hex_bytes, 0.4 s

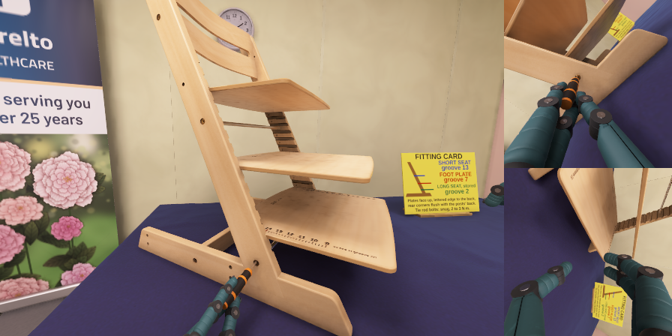R 389 123 292, -25 50 83, -15 -87 47, 46, tips 0 -32 145, 12 31 147, -12 31 146. L -27 299 319, 48 -8 87, 59 77 -26, 0, tips 0 -12 148, 12 -40 157, -12 -15 157. Base. Head 0 9. Camera 361, 0 15 99, 100 0 0

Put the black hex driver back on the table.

800800800800800800A2780080080080080080080080080081B7DA7FE7B87AF7F5FFF8008007E68008017FF8007F57FF800800800800800
